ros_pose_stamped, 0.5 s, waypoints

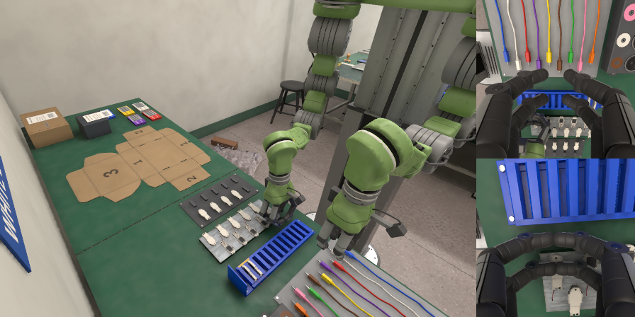R 436 -30 12, 3 16 -99, 100 -4 2, 0, tips 19 -8 130, 18 5 130, -18 6 126, -18 -5 125. L 502 173 164, 0 0 -100, 100 0 0, 18, tips 18 17 147, 18 -17 146, -18 -17 146, -18 17 146. Base. Camera 897 277 636, -55 -60 -59, -75 66 2
right_pose: {position: {x: 0.4361, y: -0.0295, z: 0.0118}, orientation: {x: -0.716, y: -0.693, z: -0.068, w: 0.049}}
right_gripper: {position: 0.0000}
right_thumb: {thumb_x: 0.0188, thumb_y: -0.0079, thumb_z: 0.1300}
right_index: {index_x: 0.0184, index_y: 0.0047, index_z: 0.1303}
right_middle: {middle_x: -0.0184, middle_y: 0.0061, middle_z: 0.1256}
right_ring: {ring_x: -0.0184, ring_y: -0.0055, ring_z: 0.1253}
left_pose: {position: {x: 0.5023, y: 0.1727, z: 0.1638}, orientation: {x: 0.708, y: 0.706, z: -0.001, w: 0.003}}
left_gripper: {position: 0.0180}
left_thumb: {thumb_x: 0.0184, thumb_y: 0.0170, thumb_z: 0.1467}
left_index: {index_x: 0.0184, index_y: -0.0169, index_z: 0.1464}
left_middle: {middle_x: -0.0184, middle_y: -0.0169, middle_z: 0.1464}
left_ring: {ring_x: -0.0184, ring_y: 0.0170, ring_z: 0.1464}
base: {forward: 0.0000, left: 0.0000, turn_left: 0.000}

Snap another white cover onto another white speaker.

right_pose: {position: {x: 0.4367, y: -0.0337, z: 0.0248}, orientation: {x: -0.704, y: -0.705, z: -0.064, w: 0.058}}
right_thumb: {thumb_x: 0.0188, thumb_y: -0.0070, thumb_z: 0.1297}
right_index: {index_x: 0.0184, index_y: 0.0010, index_z: 0.1284}
right_middle: {middle_x: -0.0184, middle_y: 0.0041, middle_z: 0.1292}
right_ring: {ring_x: -0.0184, ring_y: -0.0043, ring_z: 0.1292}
left_pose: {position: {x: 0.5054, y: 0.1723, z: 0.1622}, orientation: {x: 0.708, y: 0.706, z: -0.001, w: 0.002}}
left_gripper: {position: 0.0183}
left_thumb: {thumb_x: 0.0184, thumb_y: 0.0170, thumb_z: 0.1469}
left_index: {index_x: 0.0184, index_y: -0.0173, index_z: 0.1465}
left_middle: {middle_x: -0.0184, middle_y: -0.0173, middle_z: 0.1465}
left_ring: {ring_x: -0.0184, ring_y: 0.0173, ring_z: 0.1465}
base: {forward: 0.0001, left: 0.0000, turn_left: 0.000}
